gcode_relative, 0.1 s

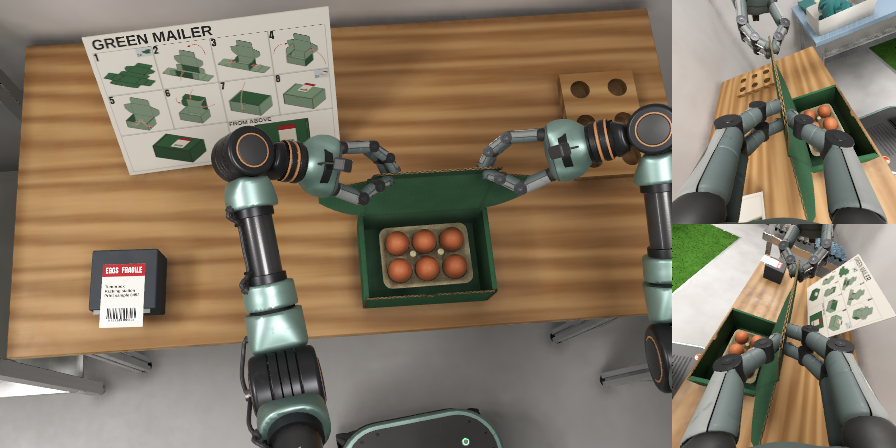R 561 -106 303, 10 86 -50, 94 8 34, 0, tips 0 -8 145, 12 9 147, -12 5 145. L 580 56 303, -10 -86 -50, -89 29 -34, 0, tips 0 8 145, 12 -9 147, -12 -6 146. Base. Camera 215 200 1322, 28 -5 -96, -18 -98 0

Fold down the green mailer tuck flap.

T1 G91 G1 X-3.2 Y0.8 Z-5.8 A-0.8 B-6.3 C3.7 S0.0
T2 G91 G1 X-3.4 Y0.3 Z-5.9 A-0.5 B-6.1 C-3.6 S0.5
